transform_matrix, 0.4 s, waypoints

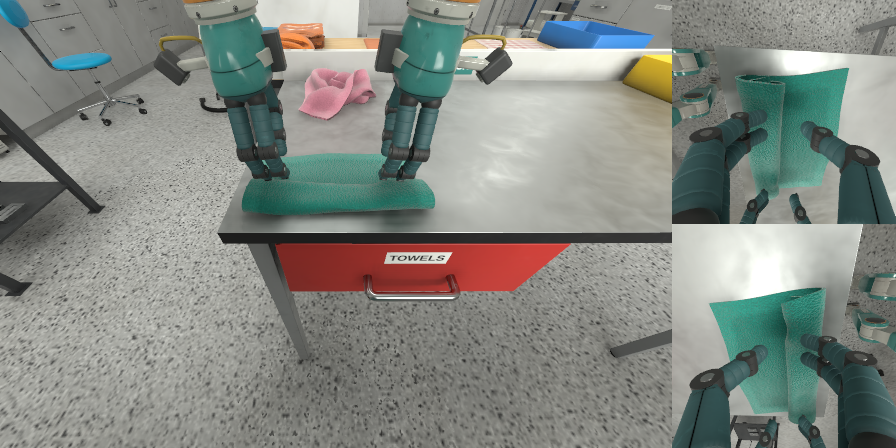R 468 -75 860, 5 10 -99, -100 -1 -5, 36, tips 0 -27 146, 12 26 147, -12 26 147. L 469 81 860, 4 -11 -99, 100 0 4, 36, tips 0 27 145, 12 -26 146, -12 -26 146. Base. Head 0 48. Camera 187 0 1036, 67 0 -74, 0 -100 0
right matrix: 0.012 -0.999 0.051 0.468 -0.995 -0.007 0.096 -0.075 -0.095 -0.052 -0.994 0.860; gripper: 0.036; thumb: 0.000 -0.027 0.146; index: 0.012 0.026 0.147; middle: -0.012 0.026 0.147
left matrix: 0.003 0.999 0.044 0.469 0.994 0.002 -0.111 0.081 -0.111 0.045 -0.993 0.860; gripper: 0.036; thumb: 0.000 0.027 0.145; index: 0.012 -0.026 0.146; middle: -0.012 -0.026 0.146
base: 0.000 0.000 0.000
head: 0.000 0.836

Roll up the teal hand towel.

right matrix: 0.012 -0.998 0.054 0.468 -0.995 -0.007 0.097 -0.075 -0.096 -0.055 -0.994 0.861; gripper: 0.040; thumb: 0.000 -0.031 0.146; index: 0.012 0.029 0.147; middle: -0.012 0.029 0.147
left matrix: 0.002 0.999 0.046 0.469 0.994 0.003 -0.111 0.081 -0.111 0.046 -0.993 0.860; gripper: 0.042; thumb: 0.000 0.032 0.145; index: 0.012 -0.030 0.146; middle: -0.012 -0.031 0.146
head: -0.001 0.836
